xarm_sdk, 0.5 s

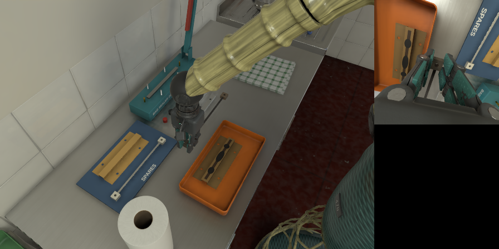R 634 -113 125, 0 0 -100, 95 -32 0, 21. Base. Camera 520 365 832, 15 -60 -78, -97 -23 -1
arm.set_servo_cartesian([634.3, -113.0, 125.2, 179.9, 0.1, 71.3])
arm.set_gripper_position(161)
base.move(0.0, 0.0, 0.0)

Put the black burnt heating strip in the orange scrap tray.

arm.set_servo_cartesian([547.6, -33.5, 123.7, 180.4, 0.1, 70.8])
arm.set_gripper_position(104)
base.move(-0.1, 0.0, 0.0)
